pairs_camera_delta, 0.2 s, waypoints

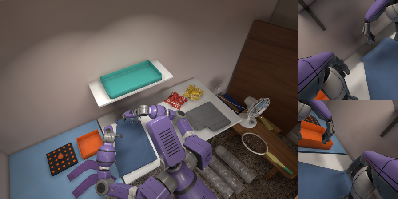R -165 177 1486, -13 62 77, -93 -34 12, 56, tips 15 11 125, 21 82 125, 4 83 125, -12 83 121. L -287 268 1407, -3 54 84, 33 80 -50, 57, tips 15 -11 124, 21 -83 125, 4 -82 125, -12 -83 122. Base. Camera 1329, -3 -67 -74

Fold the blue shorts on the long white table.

R: position x=-1 y=+0 z=+0 grip=+1 thumb thumb_x=+0 thumb_y=+0 thumb_z=+0 index index_x=+0 index_y=+0 index_z=+0 middle middle_x=+0 middle_y=+0 middle_z=+0 ring ring_x=+0 ring_y=+0 ring_z=+0 | L: position x=+0 y=+1 z=+0 rotation rx=+0.0 ry=+0.3 rz=-0.2 grip=-1 thumb thumb_x=+0 thumb_y=+0 thumb_z=+0 index index_x=+0 index_y=+0 index_z=+0 ring ring_x=+0 ring_y=+0 ring_z=+0 | base forward=+9 left=+28 turn_left=-5.3
